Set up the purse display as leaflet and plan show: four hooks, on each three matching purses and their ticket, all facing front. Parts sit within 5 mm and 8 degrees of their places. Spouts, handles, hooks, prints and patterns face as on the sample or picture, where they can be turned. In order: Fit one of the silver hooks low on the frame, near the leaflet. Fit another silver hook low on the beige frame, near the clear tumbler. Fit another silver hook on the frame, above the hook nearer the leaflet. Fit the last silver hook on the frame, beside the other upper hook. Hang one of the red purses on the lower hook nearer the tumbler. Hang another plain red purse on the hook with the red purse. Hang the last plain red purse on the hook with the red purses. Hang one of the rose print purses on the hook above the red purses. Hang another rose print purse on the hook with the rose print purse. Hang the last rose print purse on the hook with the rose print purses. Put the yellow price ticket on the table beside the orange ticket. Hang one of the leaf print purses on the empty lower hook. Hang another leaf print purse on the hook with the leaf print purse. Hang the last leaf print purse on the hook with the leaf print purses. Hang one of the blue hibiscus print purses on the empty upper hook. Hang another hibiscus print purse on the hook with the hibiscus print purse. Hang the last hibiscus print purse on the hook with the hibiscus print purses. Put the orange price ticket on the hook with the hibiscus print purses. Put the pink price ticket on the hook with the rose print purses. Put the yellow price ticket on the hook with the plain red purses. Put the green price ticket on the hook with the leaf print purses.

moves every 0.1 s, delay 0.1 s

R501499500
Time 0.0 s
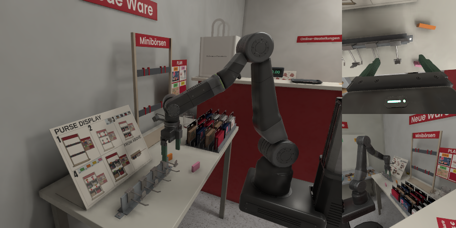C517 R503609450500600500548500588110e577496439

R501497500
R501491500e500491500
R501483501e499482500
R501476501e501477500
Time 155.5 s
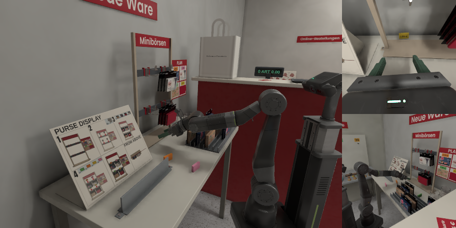C517 R488615519419550531535500594076e611552460

R501518499e501520500
R500516500e502520500
R500512500e502519499
R501509500e502513500
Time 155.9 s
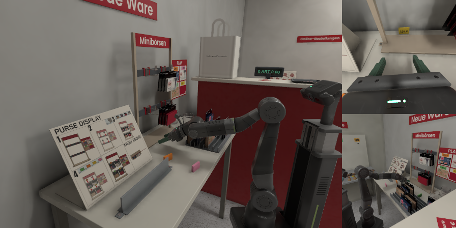C517 R488623519419550531535500594076e611561459

R501505499e501506500
R500503500
hold
hold
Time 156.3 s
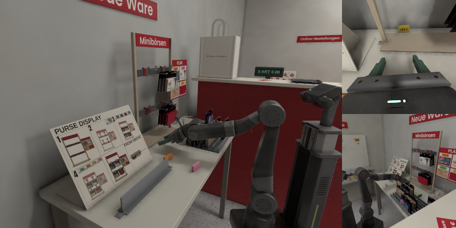C517 R488624519419550531535500594076e611562459

hold
R496500502
R491501505
R483503510
R477504515
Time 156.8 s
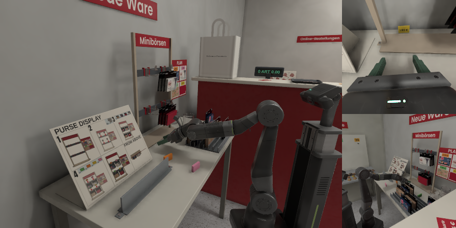C517 R485625521419550531535500594076e607563461

R472504517
R471503518
R471503518500500501500
R472504518
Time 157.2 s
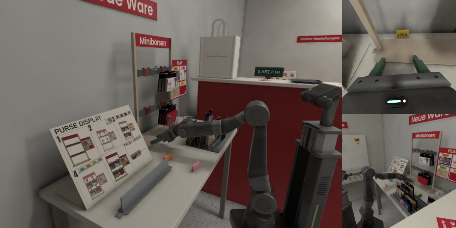C517 R473626529419550531535500594076e593565466

R472504518
R472503518
R473503517
R475503516
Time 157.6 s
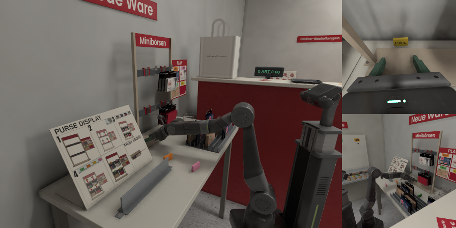C517 R460628537419550530535500594076e581569472

R481502512
R489500507
R496499502
hold
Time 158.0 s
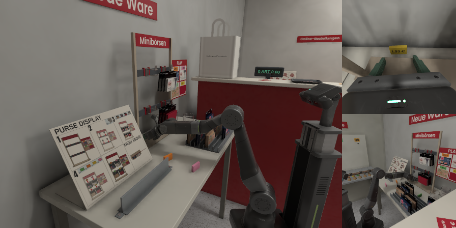C517 R453629541419550530535500594076e575572475

hold
R498499500
R496499502
R492500503
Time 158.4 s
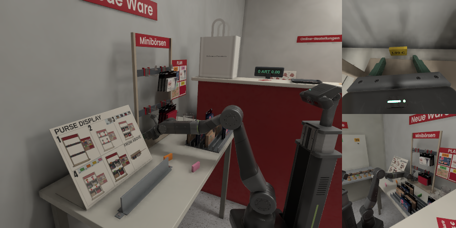C517 R452629542419550530535500594076e574573476

R489499504
R487499504
R488500504
R489500504
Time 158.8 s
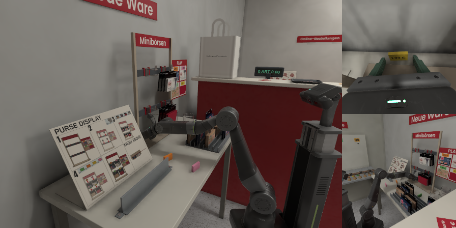C517 R446630544419550530535500594076e569575477

R490500503
R493500502
R495499501
hold
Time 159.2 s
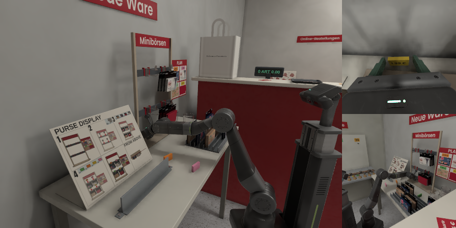C517 R442630545419550530535500594076e566577479

hold
hold
R501499499500499500460
R501499500500499500460
R501499500500500500460
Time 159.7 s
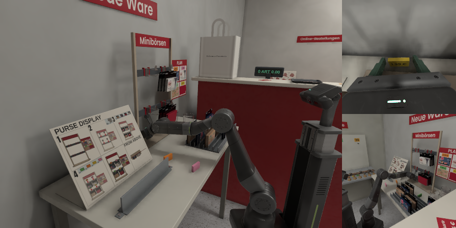C517 R442630545419550530535500594076e565578479

hold
R501499499500500500460
R501499499501500500490
R501499499500500500490
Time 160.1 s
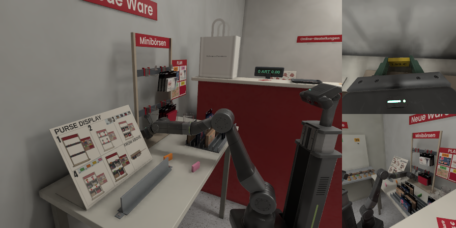C517 R442630546419550530535500594056e565578479

R501499499500500500490
hold
hold
hold
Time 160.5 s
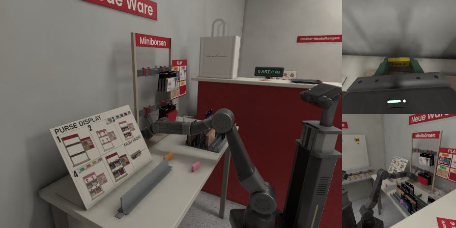C517 R442630546419550530535500594056e565578479

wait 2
R502498499
R503497498
R505494497
R508492497
R511492496
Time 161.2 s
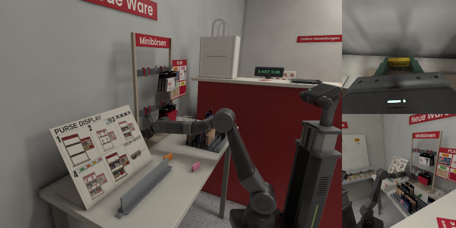C517 R444628545419550530535500594056e567576478

R515492494
R523493491
R530494488
R535496486
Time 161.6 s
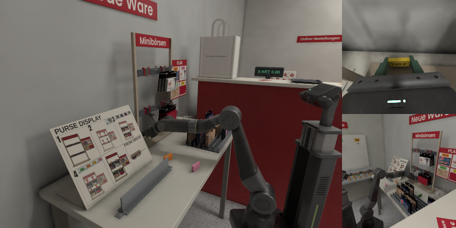C517 R453626541419550530535500594056e576572475

R537497483500499500500
R534498476500496500500
R529499469500493499500
R524500464500491499500
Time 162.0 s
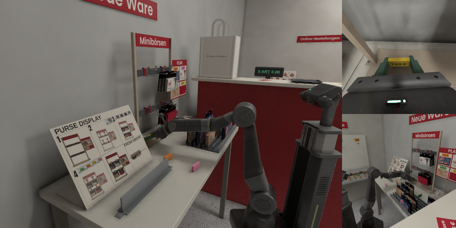C517 R468625531417550526530500596056e590566468

R521500461500489500500
R520501462499489500500
R521501466499490500500
R522503472500491500500
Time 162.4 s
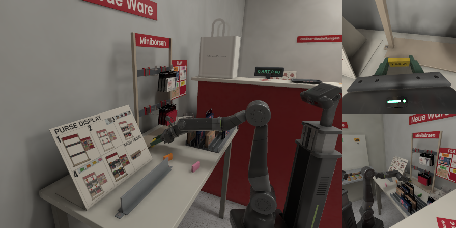C517 R477626515414550513515500599056e602563463

R522503478500493500500
R517503485500495499500
R511501491500497499500
R505501495500498500500
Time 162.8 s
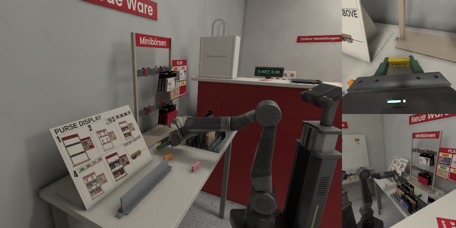C517 R484627508414550506507500600056e610563460

hold
hold
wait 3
R500500501
hold
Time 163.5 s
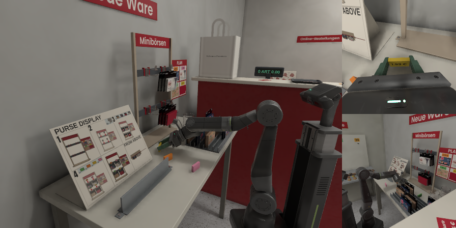C517 R484627508413550505506500600056e610562460

hold
R500499499
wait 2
R500501500
R500502500
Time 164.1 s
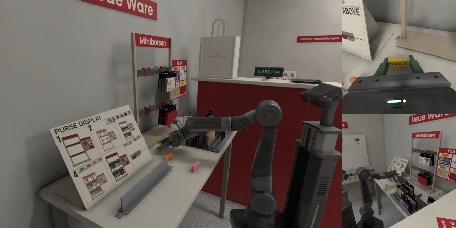C517 R484627508413550505506500600056e609563461

R501504500
R501505499
R500505499
R500503499
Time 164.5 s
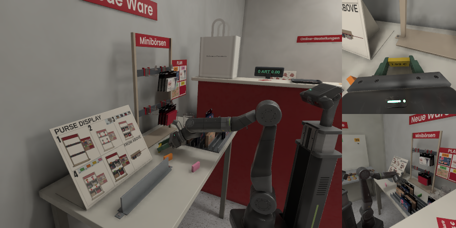C517 R484629508413550505506500600056e609563461

hold
R501500500
hold
hold
R500500499500500500518
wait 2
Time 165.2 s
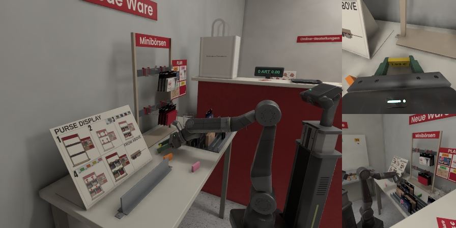C517 R484630508413550505506500600056e609563461

hold
hold
hold
R501498500
R501496500
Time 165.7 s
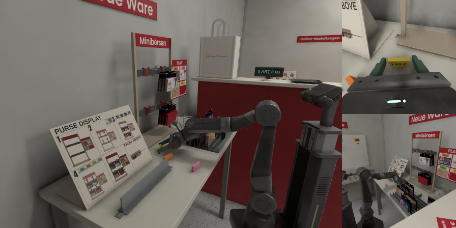C517 R484630508413550505506500600074e609563461

R500493500e500494500
R500490499e499488500
R500487499e499485500
R501484500e499483500
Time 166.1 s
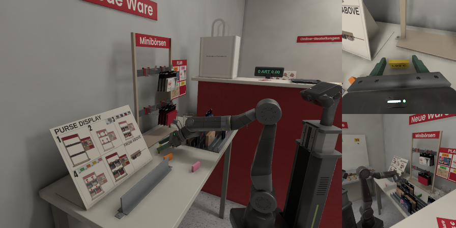C517 R484626508413550505506500600074e609558461

R501480500e500480500
R500477500e500479500
R500475499e501479499
R500474499e502479499
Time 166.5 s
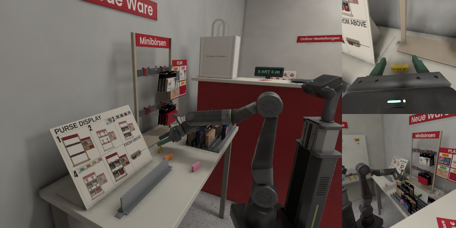C517 R484617508413550505506500600074e609550461

R501476499e501479500
R501478500e500479500
R500479500e500479500
R500479500e499480500
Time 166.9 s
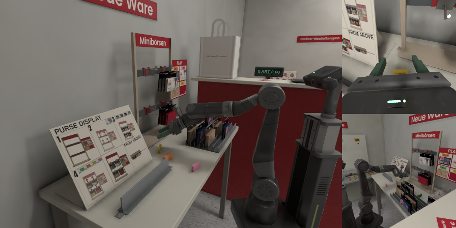C517 R484607508413550505506500600074e609540461

R500479500e500480500
R501480500e500480500
R501479499e500480500
R500480499e500480500
